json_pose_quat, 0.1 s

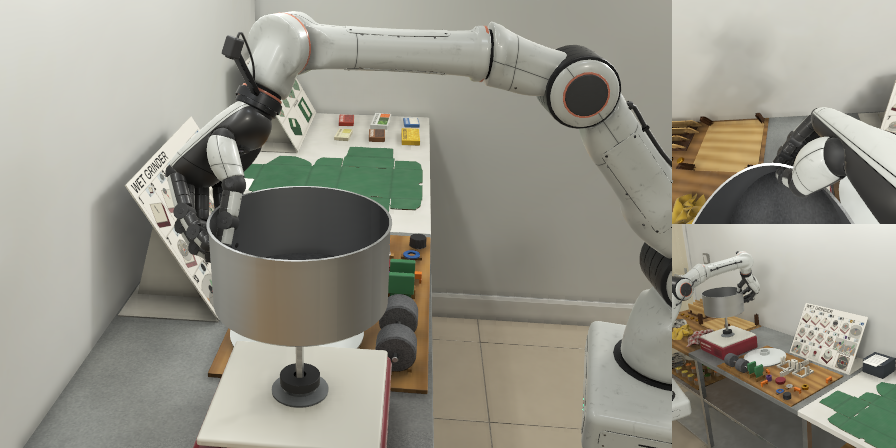R 697 369 1097, -33 62 -71, 91 1 -41, 0, tips 14 53 175, 30 67 175, 5 80 181, -20 83 176, -40 74 155. Base. Camera 266 1207 1541, 27 -87 -41, -95 -30 1
{"arm": {"position": [0.697, 0.369, 1.097], "rotation": [0.370, -0.699, -0.606, -0.085], "gripper": 0.000, "thumb": [0.014, 0.053, 0.175], "index": [0.030, 0.067, 0.175], "middle": [0.005, 0.080, 0.181], "ring": [-0.020, 0.083, 0.176], "little": [-0.040, 0.074, 0.155]}, "base": [0.000, 0.000, 0.000]}

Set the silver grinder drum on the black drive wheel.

{"arm": {"position": [0.694, 0.367, 1.086], "rotation": [0.384, -0.703, -0.596, -0.060], "thumb": [0.025, 0.088, 0.162], "index": [0.029, 0.058, 0.171], "middle": [0.006, 0.064, 0.173], "ring": [-0.017, 0.068, 0.171], "little": [-0.039, 0.071, 0.154]}}
